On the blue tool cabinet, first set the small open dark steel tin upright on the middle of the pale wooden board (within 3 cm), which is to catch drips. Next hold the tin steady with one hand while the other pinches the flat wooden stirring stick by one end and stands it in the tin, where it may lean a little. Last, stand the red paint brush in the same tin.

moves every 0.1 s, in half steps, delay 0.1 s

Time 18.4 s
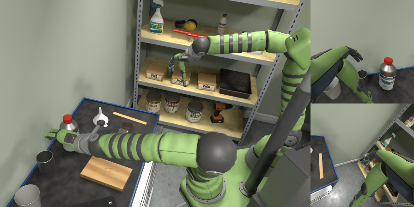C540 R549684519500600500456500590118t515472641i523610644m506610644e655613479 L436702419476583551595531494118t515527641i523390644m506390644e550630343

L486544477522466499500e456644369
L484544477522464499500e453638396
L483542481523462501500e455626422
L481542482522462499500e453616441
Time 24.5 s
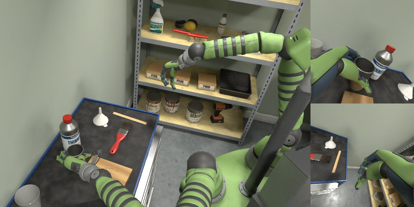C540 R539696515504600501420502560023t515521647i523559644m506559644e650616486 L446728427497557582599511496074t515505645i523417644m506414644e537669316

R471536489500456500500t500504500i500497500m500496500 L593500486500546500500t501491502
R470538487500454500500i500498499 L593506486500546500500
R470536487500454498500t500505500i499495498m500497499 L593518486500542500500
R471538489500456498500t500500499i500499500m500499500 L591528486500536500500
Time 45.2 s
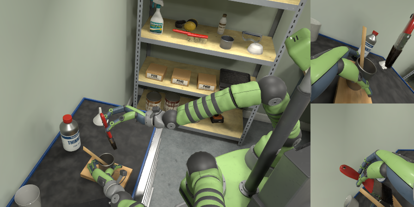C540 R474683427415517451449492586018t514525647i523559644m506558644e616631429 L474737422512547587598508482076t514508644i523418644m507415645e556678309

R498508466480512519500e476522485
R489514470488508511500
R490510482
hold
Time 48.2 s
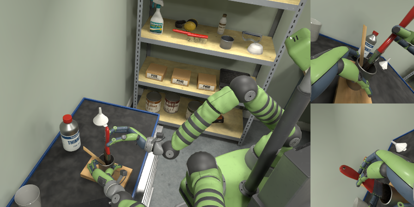C540 R476702422410490458458496591018t514525647i523559644m506558643e596645447 L474737423512547587598508483077t515508644i523418644m507415645e556678309

R512540505496500509500e468542528
R507528502e476532520
R503516503
R502506501499500502500
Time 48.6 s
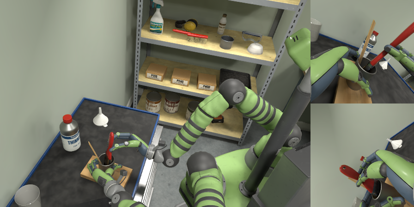C540 R478710423410485458458496591018t514525647i523559644m505558643e592651451 L474737423512547587598508483077t515508644i523418644m507415645e556678309

R502502501
R502500501
hold
hold
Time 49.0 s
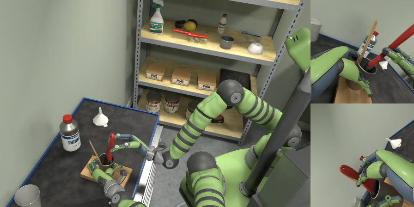C540 R478710423411484458458496591018t514525647i523559644m505558643e591652451 L474737423512547587598508483077t515508644i523418644m507415645e556678309

Rt502518499i498489496m500493497 Lt500497501i500503500m500501500
R505498503t500499500i500499500m500499500 Lt501500500i500500501m500501500
Ri500501500m500501500 Lt500501500i500499500m500499500
Rt500499500i500502500m500502500 Lt500502503i500499500m500498500
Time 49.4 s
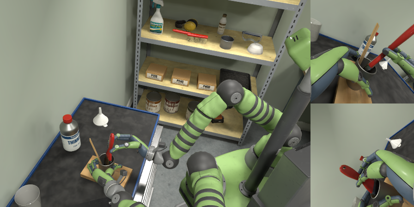C540 R478710423411484458458496591021t514523646i523560644m506558644e591651451 L474737423512547588598508483078t515509644i524417645m507415645e556678309

Rt500499501i500502500m500502500 Lt500498501i500498499m500497500
Rt500498501i500502500m500503500 Lt500504499i500497500m500497500
Rt501491500i500508500m500508500 Lt500510497i500486500m500488500
Rt501487499i500511500m500512500 Lt500515497i500483500m500485499
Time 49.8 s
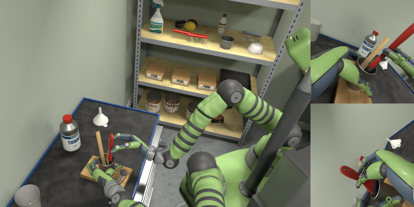C540 R478710423411484458458496591026t514521647i523563644m506562644e591651451 L474737423512547587598508483084t515512645i524414644m507411645e556678309

R505500505500498500500t501490499i500508500 L501494494
R514498509500496500500 L498486484t500504499
R534496523500488500500 L492470457t500498500
R554490538500478500500 L488456433
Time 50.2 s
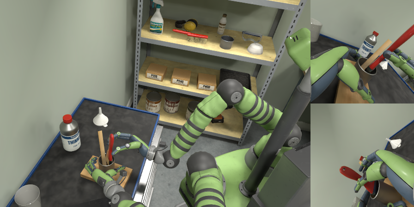C540 R479710424411484457457496590048t515510646i523572644m506573644e592650453 L473736421512547588598508483110t515523643i524398644m507397644e558674310

R571482555500470500500 L483446413
R575474566500466500500 L483444413
R568466570500466500500e554452580 L487454429
R557464569500468500500e553458574 L490466451
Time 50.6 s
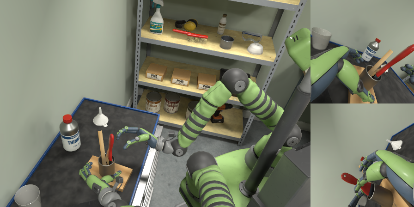C540 R492707433420484442442496581048t515509646i523572644m506573644e600641467 L470727406512547587598508483108t515521643i524398644m507397644e565661315

R542468554500474500500 L496482474
R528476539500482500500
R513488521 L501498498
R506494509
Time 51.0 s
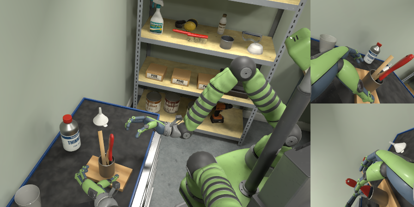C540 R499702441430484431430496572048t515509646i523572644m506573644e607637475 L469724401512547587598508483108t515521643i524398644m507397644e566658316

hold
hold
hold
hold
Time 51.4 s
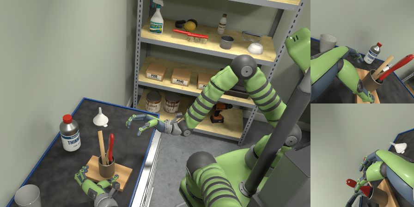C540 R499701442430484430430496571048t515509646i523572644m506573644e607637476 L469724401512547587598508483108t515521643i524398644m507397644e566658316

hold
hold
hold
hold
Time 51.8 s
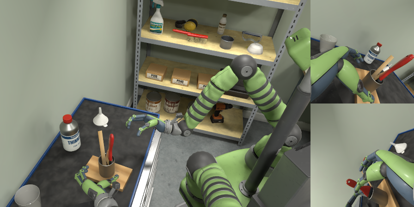C540 R499701442430484430430496571048t515509646i523572644m506573644e607637476 L469724401512547587598508483108t515521643i524398644m507397644e566658316

hold
hold
hold
hold
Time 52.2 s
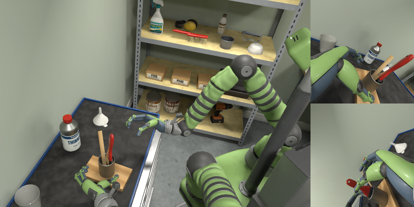C540 R499701442430484430430496571048t515509646i523572644m506573644e607637476 L469724401512547587598508483108t515521643i524398644m507397644e566658316

done
